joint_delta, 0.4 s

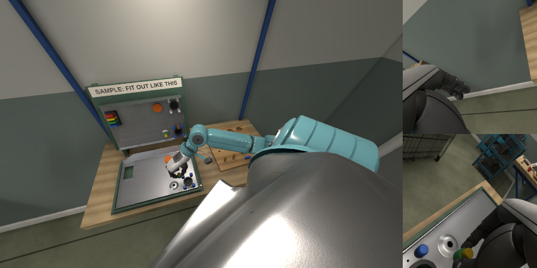R joints 3 46 -20 119 64 -65 -34, 342 -211 81, 1 1 -100, 43 90 1, 6, tips 15 31 124, 16 59 126, 7 45 63. L joints 11 65 -5 144 49 -88 49, 362 302 255, 0 0 -100, -100 0 0, 96, tips 15 12 123, 21 -106 124, 4 -106 125. Torso joints 435. Base. Head -50 46. Camera 84 -61 633, 45 -53 -72, -76 -65 0

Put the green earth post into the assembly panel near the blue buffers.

R531444442463454505495494t502517495i503483494m500500500 L498500501499501501499500 B500500500
